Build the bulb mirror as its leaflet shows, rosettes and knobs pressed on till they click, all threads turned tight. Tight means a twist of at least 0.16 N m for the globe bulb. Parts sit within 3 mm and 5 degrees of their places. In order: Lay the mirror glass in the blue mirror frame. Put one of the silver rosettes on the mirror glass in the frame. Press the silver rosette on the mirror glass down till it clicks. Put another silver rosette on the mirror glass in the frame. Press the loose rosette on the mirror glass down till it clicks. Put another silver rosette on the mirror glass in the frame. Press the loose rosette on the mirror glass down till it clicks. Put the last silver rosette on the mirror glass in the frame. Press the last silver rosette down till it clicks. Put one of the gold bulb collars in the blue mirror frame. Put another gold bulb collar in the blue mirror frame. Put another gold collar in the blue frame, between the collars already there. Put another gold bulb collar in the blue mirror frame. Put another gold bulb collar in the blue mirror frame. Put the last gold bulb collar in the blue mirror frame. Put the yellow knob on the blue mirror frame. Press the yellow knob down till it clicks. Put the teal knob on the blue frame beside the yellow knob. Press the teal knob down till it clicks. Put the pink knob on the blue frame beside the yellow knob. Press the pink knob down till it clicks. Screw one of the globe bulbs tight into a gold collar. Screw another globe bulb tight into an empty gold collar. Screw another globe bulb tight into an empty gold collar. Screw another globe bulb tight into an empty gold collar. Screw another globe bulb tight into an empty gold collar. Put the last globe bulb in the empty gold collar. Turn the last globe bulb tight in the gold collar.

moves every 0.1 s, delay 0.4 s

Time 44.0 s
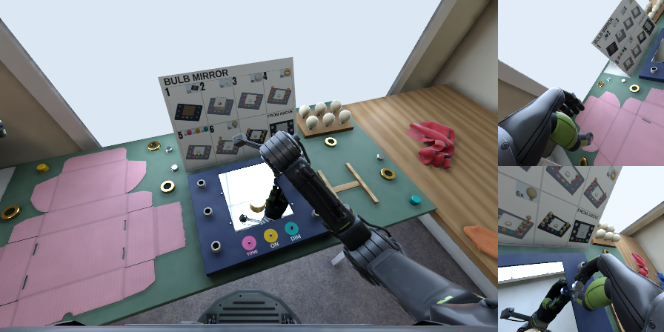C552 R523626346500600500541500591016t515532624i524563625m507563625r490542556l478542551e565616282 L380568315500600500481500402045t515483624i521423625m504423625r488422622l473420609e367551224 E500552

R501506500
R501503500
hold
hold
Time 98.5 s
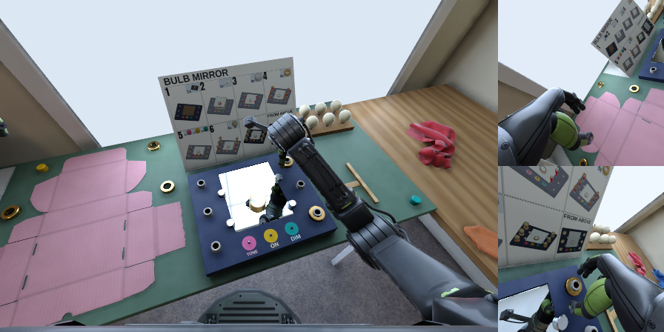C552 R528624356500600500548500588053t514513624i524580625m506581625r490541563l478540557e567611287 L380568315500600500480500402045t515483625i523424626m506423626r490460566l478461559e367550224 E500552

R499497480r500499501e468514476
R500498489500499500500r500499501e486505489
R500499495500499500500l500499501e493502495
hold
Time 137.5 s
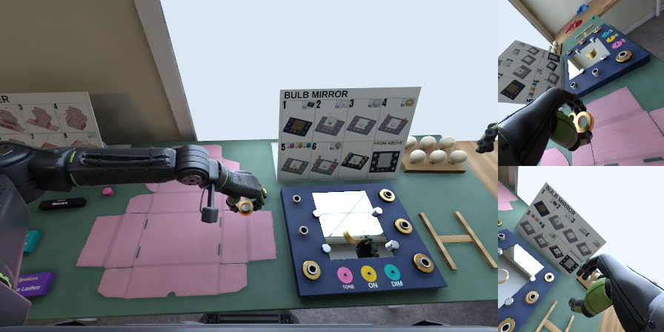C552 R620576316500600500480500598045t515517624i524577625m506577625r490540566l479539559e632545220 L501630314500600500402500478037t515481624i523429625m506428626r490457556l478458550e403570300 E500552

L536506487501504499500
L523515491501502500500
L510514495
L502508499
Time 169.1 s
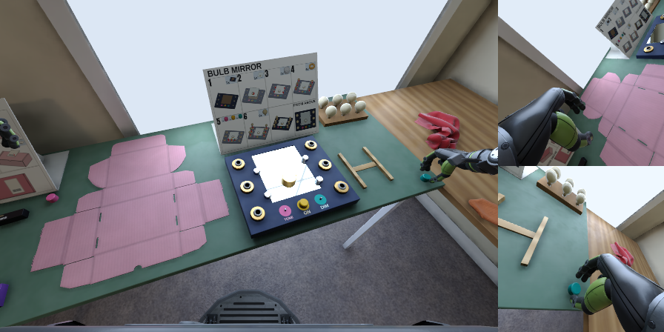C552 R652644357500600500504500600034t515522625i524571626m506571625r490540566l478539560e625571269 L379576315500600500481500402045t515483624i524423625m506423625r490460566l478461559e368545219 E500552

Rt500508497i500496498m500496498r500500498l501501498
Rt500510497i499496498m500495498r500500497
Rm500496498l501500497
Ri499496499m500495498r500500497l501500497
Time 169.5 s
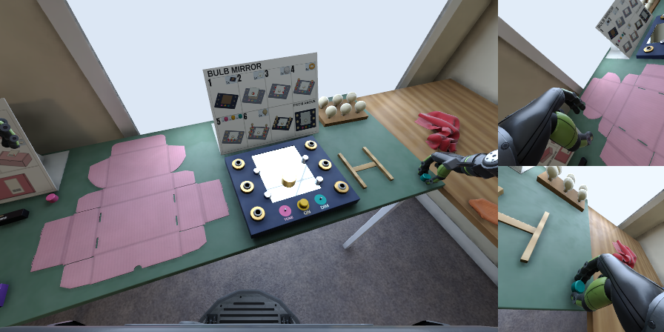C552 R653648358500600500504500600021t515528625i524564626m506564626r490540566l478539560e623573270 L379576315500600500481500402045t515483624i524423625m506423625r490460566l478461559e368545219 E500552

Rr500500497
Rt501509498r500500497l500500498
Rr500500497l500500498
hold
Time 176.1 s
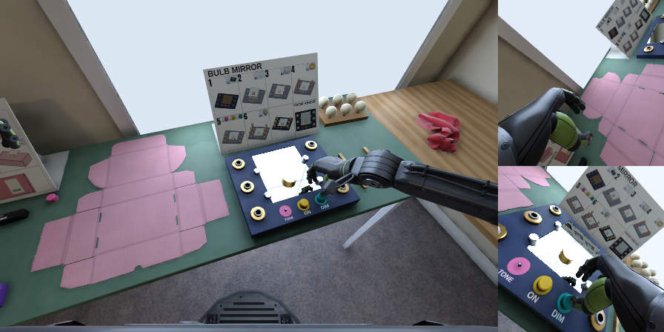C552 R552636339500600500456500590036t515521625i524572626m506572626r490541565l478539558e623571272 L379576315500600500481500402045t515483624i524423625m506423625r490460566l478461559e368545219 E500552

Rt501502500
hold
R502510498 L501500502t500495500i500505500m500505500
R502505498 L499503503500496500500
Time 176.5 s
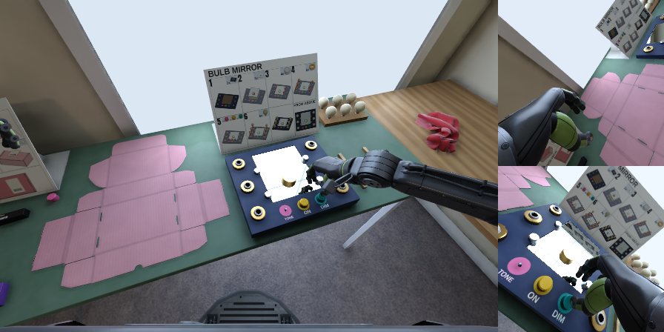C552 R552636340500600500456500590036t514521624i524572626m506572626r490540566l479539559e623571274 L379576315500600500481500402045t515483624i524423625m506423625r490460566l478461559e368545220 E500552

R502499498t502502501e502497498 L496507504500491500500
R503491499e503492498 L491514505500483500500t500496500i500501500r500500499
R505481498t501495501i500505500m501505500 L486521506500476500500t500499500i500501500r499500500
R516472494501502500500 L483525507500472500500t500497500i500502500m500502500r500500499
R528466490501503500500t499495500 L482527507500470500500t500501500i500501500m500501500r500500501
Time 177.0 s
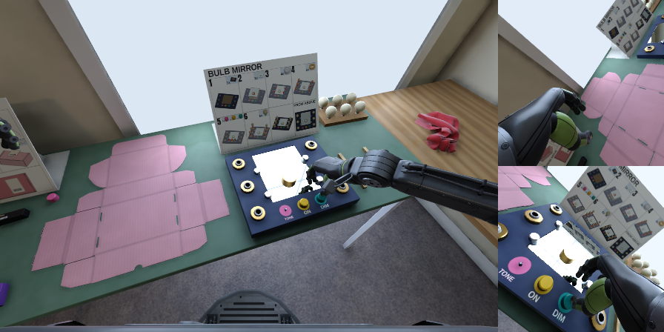C552 R552636339501600499456501590035t514522624i524572626m506572626r490540566l478539559e623571273 L379577315500600500483500401038t515480624i524427625m506427625r490460566l478461559e368545219 E500552

R539462487500504501500m500501500 L482528507500468500500
R545461484500505501500 L482528508500468500500i500499500m500499500
R548461484500505500500 L482527509500468500500
R548461484500505500500 L481528508500468501500
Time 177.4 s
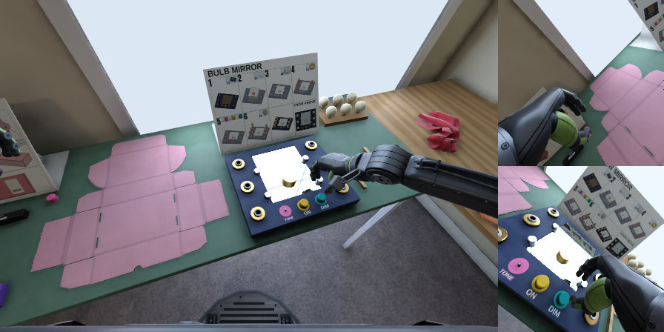C552 R555629338500600500457501590041t516520625i524576626m506576626r490540566l478539559e626566270 L373585318500600500516500401033t515477624i524429625m506428625r490460566l478461559e368544218 E500552

R547462484499505500500 L481528508500468501500
R547462484499505500500 L482528508500468500500
R548462484500505500500 L482528509500468500500
R548461484500505500500 L482529509499468500500
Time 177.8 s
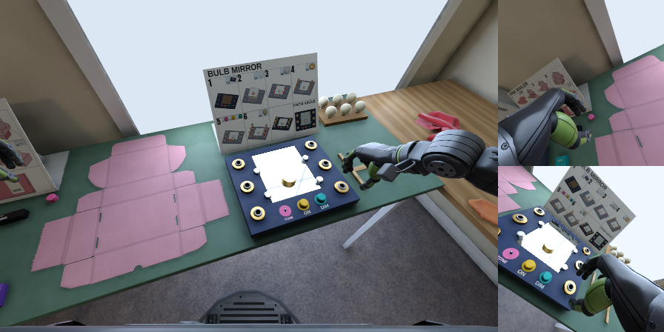C552 R574612332500600501463499593045t515517625i524577626m507577626r490540566l478539559e633556252 L365598321501600500559500419034t515478624i524429625m506429625r490460567l478461559e367545226 E500552

R547461484499505500500e498498472 L482528508499468500500
R546463485499505500500 L482528508500469500500
R539469487500504500500 L482528508500469500500
R531476489500503500500 L482528508500469500500e512519539
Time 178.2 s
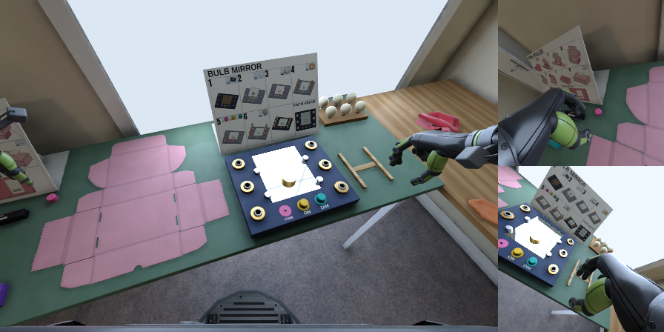C552 R595596325500600500470500595045t515517625i524577626m507577626r490540566l478539559e634548233 L356610325500600500590500456035t515478624i524429625m506428625r490460567l478461559e366551239 E500552

R519484493500502500500 L483528508500470501500e515518538
R510492497 L484527507500473501500e517518536
R504497499499501500500 L489528504500480500500e515515529
L493527502500488500500e513514520
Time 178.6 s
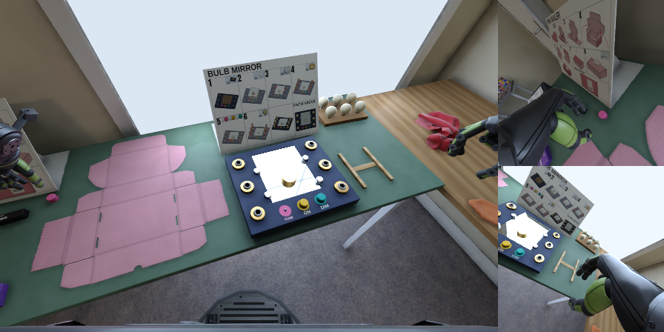C552 R614580319500600500477500597045t515517625i524577626m507577626r490540566l478539559e633547223 L347623329501600500600499502035t515478624i524429625m506428625r490460567l478461559e369560254 E500552

L497518501
L499509499
L499503499
L500500499
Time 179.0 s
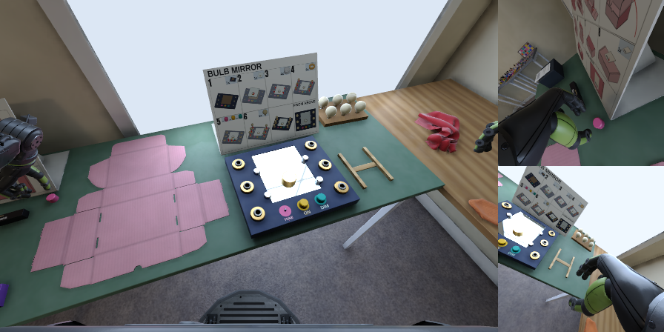C552 R620576317499600500479500598045t515517625i524577626m507577626r490540566l478539559e633547221 L341636332501600500592500540035t515478624i524429625m506428625r490460567l478461559e375567269 E500552

R500499499
hold
hold
hold
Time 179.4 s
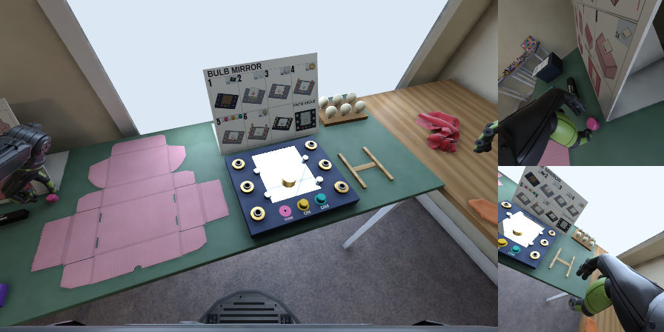C552 R619576317500600500479500598045t515517625i524577626m507577626r490540566l478539559e633547221 L340641332500600500590500544035t515478624i524429625m506428625r490460567l478461559e378571272 E500552

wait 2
R499499499
hold
R500499499
hold
L500500500
L500503502
L500508504
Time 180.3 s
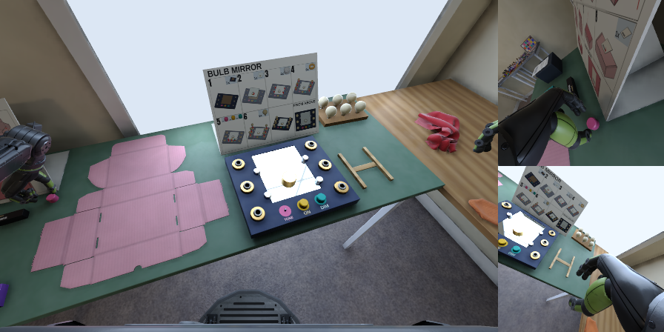C552 R619576317500600500479500598045t515517625i524577626m507577626r490540566l478539559e633547221 L340641332500600500590500544035t515478624i524429625m506428625r490460567l478461559e378571272 E500552

L500513504
L500516502t500494500i500505500m500505500
L500512500t500498500i500501500m500501500r500500499
L500506499t500494499i500502499m500502499r500500498l501500499
Lt500496500i500504500m500505500r500500499l501500500
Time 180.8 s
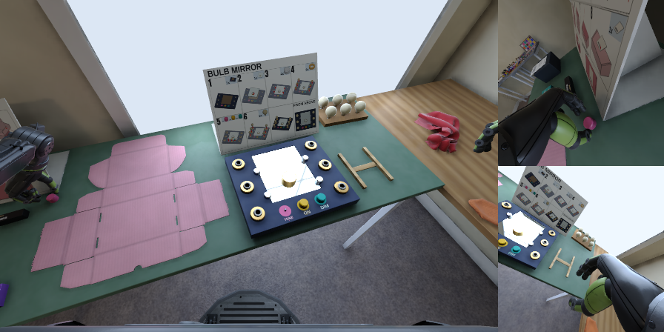C552 R619576317500600500479500598045t515517625i524577626m507577626r490540566l478539559e633547221 L340644334500600500590500544035t515478624i524429625m506428625r490460567l478461559e379572273 E500552

Li500504500m500504500
Lm500504501r500500501l500500501
Lt500497500i500504500
Lt500501500m500499500
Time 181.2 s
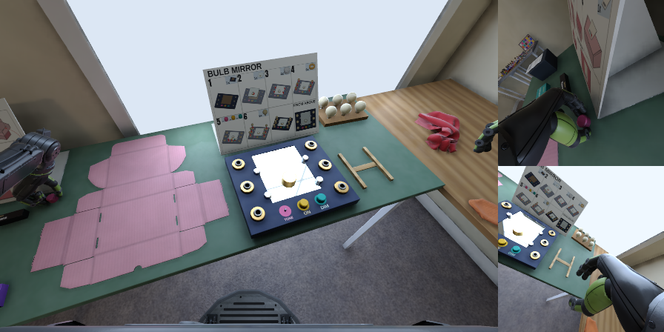C552 R619576317500600500479500598045t515517625i524577626m507577626r490540566l478539559e633547221 L340649334500600500590500544028t515473624i524431625m506431625r490460565l479461559e381574275 E500552

Li500504500m500499500
Lt500496499i500500499m500503499
Lt501490497i499501499m500506498r500500497l500500498
Lt501491498m500505499l501500497
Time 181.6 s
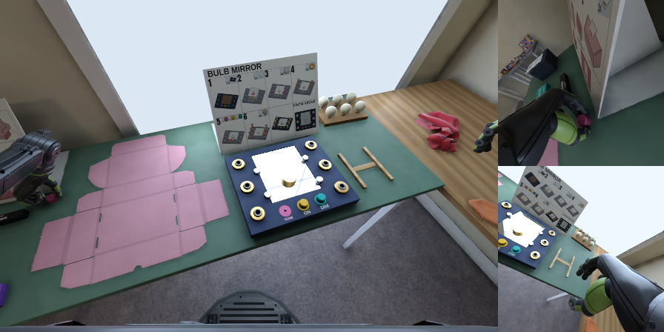C552 R619576317500600500479500598045t515517625i524577626m507577626r490540566l478539559e633547221 L340649334500600500590500544021t515471624i524436625m506435626r490460566l479461560e381575275 E500552

Lt500494499m500503499r500500497
L500498499t500493499i500503500m500504499r500500497l501499497
L500492499m500505498r500500497
L503483499500501500500t500492498i500504499r500500497l500500498
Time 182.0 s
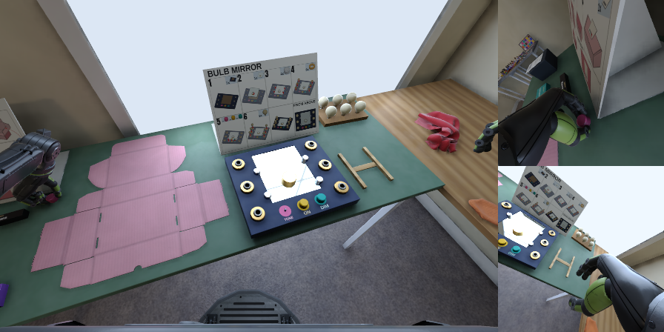C552 R619576317500600500479500598045t515517625i524577626m507577626r490540566l478539559e633547221 L340649334500600500590500544019t516470624i523436625m506435625r490460565l479461559e381575275 E500552

L513474498500508500500t500491498i499505499m500506498r500500497l500500498
L525470497500516500500l500500498
L538477495500523500500t500490497m500506498r500499497l500499498
L547486493500529500500t500488497m500507498l500499498
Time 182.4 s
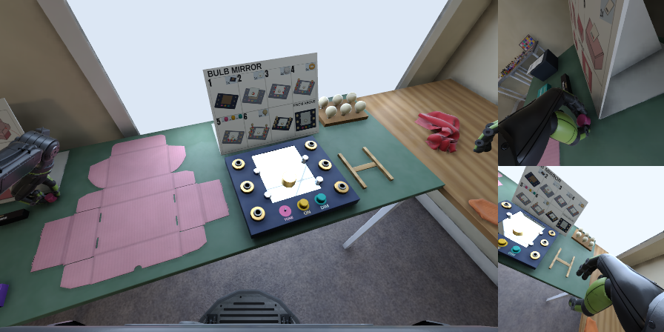C552 R619576317500600500479500598045t515517625i524577626m507577626r490540566l478539559e633547221 L340647334500600500590500544019t516470624i524436625m506435625r490460561l479460555e380574275 E500552

L551490493500531500500i500505498
L551492493500531500500r499499499l500499499
L544493495500527500500l500499499
L533495496500520499500
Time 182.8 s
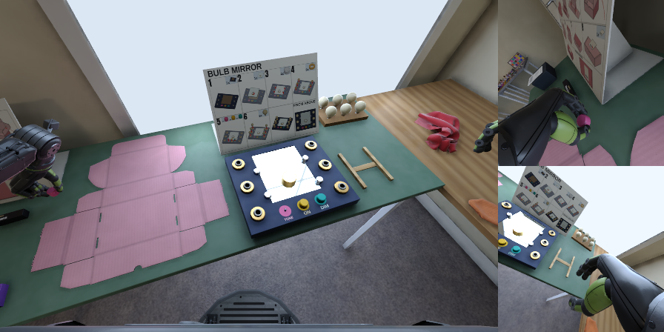C552 R619576317500600500479500598045t515517625i524577626m507577626r490540566l478539559e633547222 L353637333500600500598500518018t516470624i523437625m506436625r490459558l479460553e374568265 E500552

L520497498500512499500t500488496m499507497r500499499
L510498499500506499500
L504499499
L501499499500501500500
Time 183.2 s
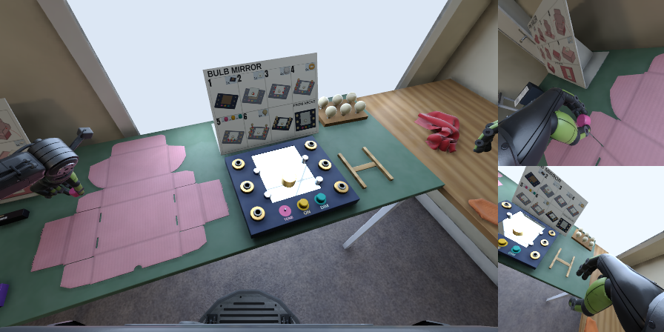C552 R619576317500600500479500598045t515517625i524577626m507577626r490540566l478539559e633547222 L373633330499600501597501476018t516469624i524437625m507436626r490458557l478458551e370564256 E500552

hold
hold
hold
B500495504
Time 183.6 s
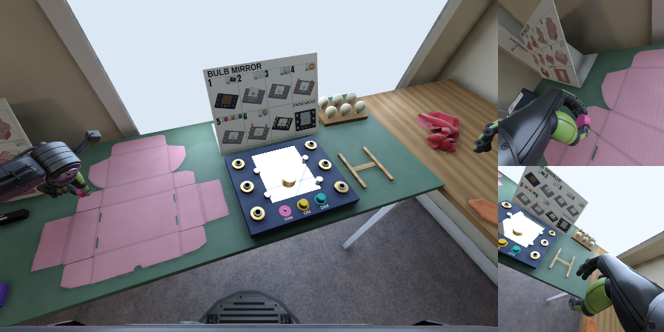C552 R619576317500600500479500598045t515517625i524577626m507577626r490540566l478539559e633547222 L377633330500600501595500468017t516469624i524437625m506436625r490458556l478458551e369563255 E500552

B500487512
B500478521
R505502499500500500500 B501469529
B501461537
R503501500 B501455543
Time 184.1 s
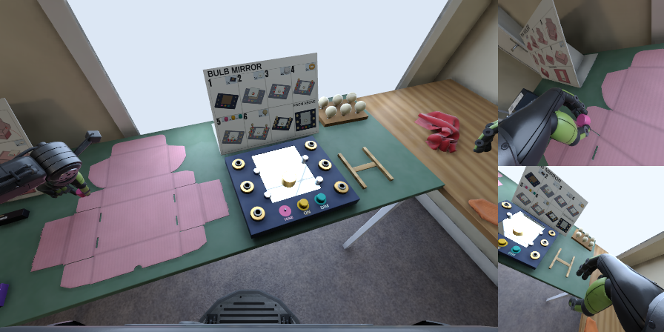C552 R619576317500600500479500598045t515517625i524577626m507577626r490540566l478539559e634547222 L378633330500600500595500467017t516469624i524437625m506436625r490458556l478458551e370563255 E500552

B502449549
B503444553
B503441556
B503439558
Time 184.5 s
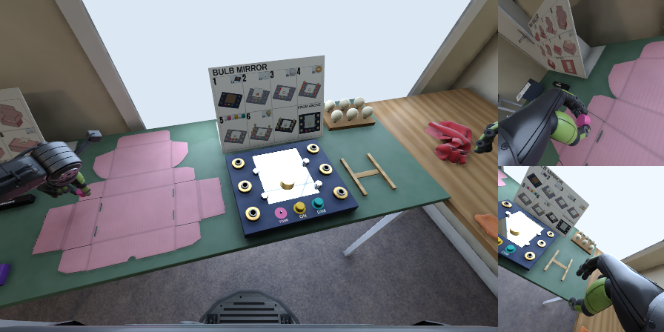C552 R620576317500600500480500598045t515517625i524577626m507577626r490540566l478539559e634547221 L378633330500600501595500467017t516469624i524437625m506436625r490458556l478458551e370563255 E500552

B503438560
B503438559
B503440557
B503444553
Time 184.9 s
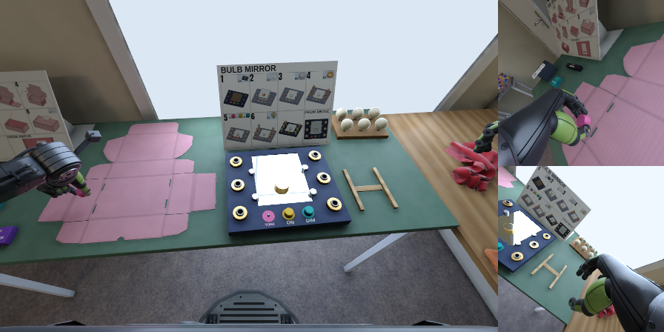C552 R619576317500600500479500598045t515517625i524577626m507577626r490540566l478539559e633547222 L378633330500600501595500467017t516469624i524437625m506436625r490458556l478458551e370563255 E500552

B502449549
B501455544
B501462537
B501469529
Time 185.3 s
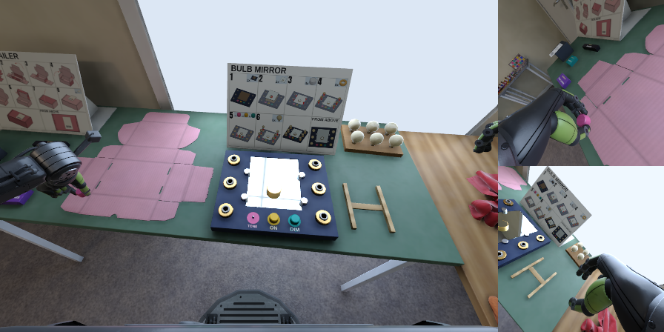C552 R619576317500600500479500598045t515517625i524577626m507577626r490540566l478539559e632547222 L377632330500600501595500467017t516469624i524437625m506436625r490458556l478458551e369563255 E500552

B501477522
B500486513
hold
hold
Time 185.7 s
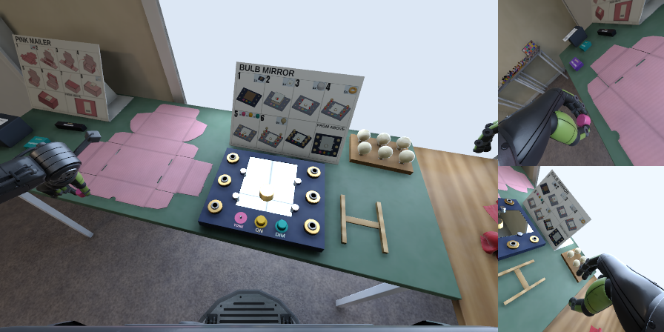C552 R619576317500600500479500598045t515517625i524577626m507577626r490540566l478539559e632547222 L377632330500600501595500467017t516469624i524437625m506436625r490458556l478458551e368563255 E500552

hold
hold
hold
hold
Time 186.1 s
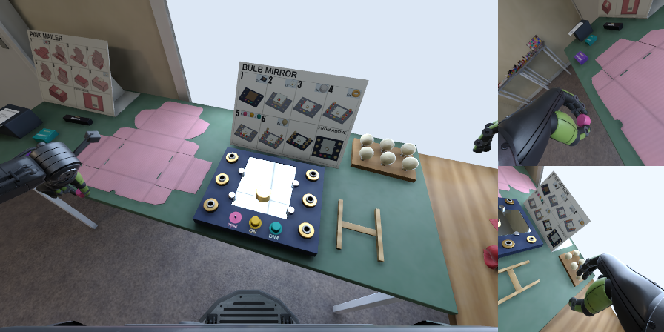C552 R619576317500600499479500598045t515517625i524577626m507577626r490540566l478539559e632547221 L377632329500600500595500467017t516469624i524437625m506436625r490458556l478458551e368563254 E500552

hold
hold
L499500500
hold
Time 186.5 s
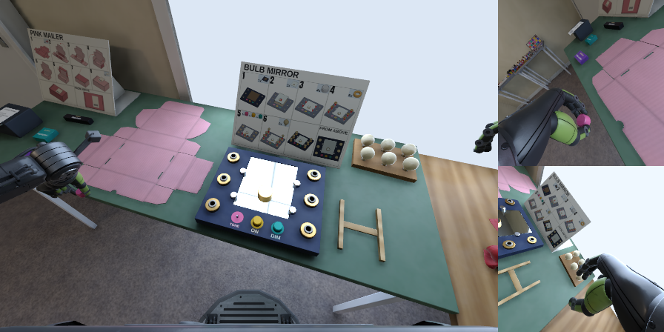C552 R619576317500600500479500598045t515517625i524577626m507577626r490540566l478539559e633547221 L378633330500600500595500467017t516469624i524437625m506436625r490458556l478458551e370563255 E500552

L502499499500501500500
L508499498500505500500
L517498497500510500500
L532498495500519500500
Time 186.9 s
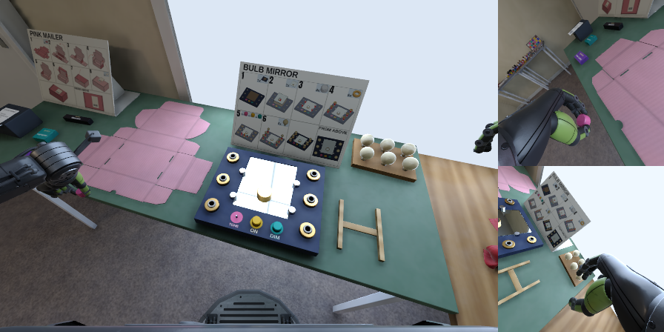C552 R619576317500600500479500598045t515517625i524577626m507577626r490540566l478539559e633547221 L377633330500600500595500467017t516469624i524437625m506436625r490458556l478458551e369563255 E500552

L545498494500526500500
L552497493500531500500t500489497m500508497r500499500
L555497493500533500500
L556497493500533500500
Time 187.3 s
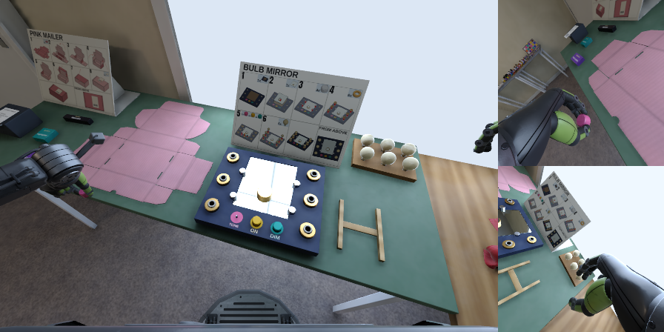C552 R619576317500600500479500598045t515517625i524577626m507577626r490540566l478539559e633547221 L381632329500600501592500460017t516469624i524437625m506436625r490458556l478458551e369563254 E500552

L556498493500533500500
L556498493500533500500
L555497493500533500500e505505513
L555497493499533500500
